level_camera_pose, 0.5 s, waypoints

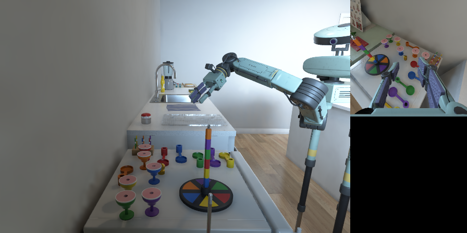R 101 157 935, -65 62 -45, -57 0 82, 46. Base. Camera 1292, 0 25 97, 100 0 0
R525539484435562455443500582046 B500500500

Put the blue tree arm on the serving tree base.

R508582502467570437412500547046
